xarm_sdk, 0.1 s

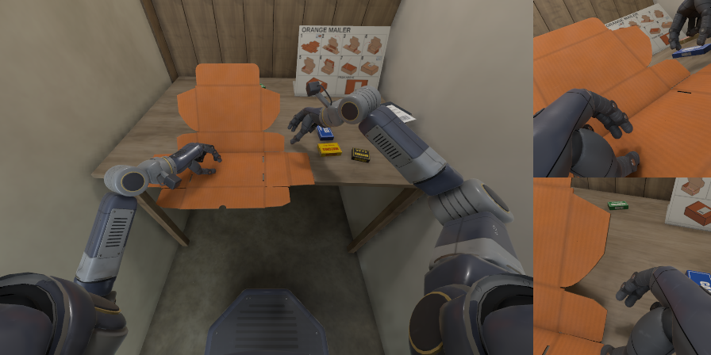R 615 -90 75, 3 55 -84, 100 -5 0, 57, tips 15 11 124, 24 83 125, 7 83 125, -10 40 66, -21 39 59. L 516 173 25, 34 -45 -83, -81 30 -50, 24, tips 17 -28 124, 24 -66 126, 6 -68 125, -10 -41 66, -21 -39 59. Base. Head 0 50. Camera 109 0 444, 64 0 -77, 0 -100 0
right.set_servo_cartesian([615.4, -89.8, 75.2, -180.0, -33.2, 87.0])
right.set_gripper_position(505)
right.move_thumb(14.8, 10.8, 124.1)
right.move_index(24.0, 83.1, 125.4)
right.move_middle(6.7, 82.7, 124.9)
right.move_ring(-9.9, 40.0, 65.8)
right.move_little(-21.5, 39.1, 59.5)
left.set_servo_cartesian([515.6, 172.7, 25.2, -148.9, -15.6, -119.3])
left.set_gripper_position(215)
left.move_thumb(17.4, -28.1, 123.6)
left.move_index(24.5, -66.4, 125.7)
left.move_middle(6.1, -68.3, 125.1)
left.move_ring(-9.7, -40.6, 65.7)
left.move_little(-21.5, -39.1, 59.3)
base.move(0.0, 0.0, 0.0)
head.move(0.1, 49.8)

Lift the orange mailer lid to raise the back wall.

right.set_servo_cartesian([619.7, -94.6, 57.0, -179.6, -25.9, 93.0])
right.set_gripper_position(506)
right.move_thumb(14.7, 10.6, 124.4)
right.move_index(23.9, 82.1, 125.4)
right.move_middle(6.0, 82.1, 125.0)
right.move_ring(-10.8, 40.1, 66.1)
right.move_little(-20.6, 39.0, 59.8)
left.set_servo_cartesian([533.0, 173.4, 26.0, -162.5, -9.8, -130.3])
left.set_gripper_position(301)
left.move_thumb(14.1, -19.3, 124.1)
left.move_index(23.3, -68.4, 125.5)
left.move_middle(6.1, -68.9, 125.1)
left.move_ring(-9.7, -40.7, 65.8)
left.move_little(-21.3, -39.2, 59.1)
